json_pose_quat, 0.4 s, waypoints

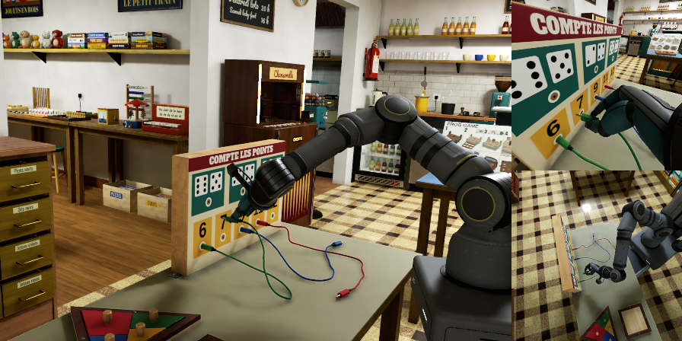R 584 -71 136, 66 -15 -74, -23 -97 -1, 1, tips 13 30 104, 13 50 105, 6 38 53. Base. Camera 344 946 457, 18 -96 -19, -98 -20 4
{"arm": {"position": [0.584, -0.071, 0.136], "rotation": [0.039, 0.926, -0.106, 0.361], "gripper": 0.001, "thumb": [0.013, 0.030, 0.104], "index": [0.013, 0.050, 0.105], "middle": [0.006, 0.038, 0.053]}, "base": [0.000, 0.000, 0.000]}

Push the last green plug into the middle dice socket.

{"arm": {"position": [0.539, -0.172, 0.165], "rotation": [0.058, 0.924, -0.160, 0.343], "gripper": 0.000, "thumb": [0.014, 0.042, 0.100], "index": [0.015, 0.039, 0.101]}}
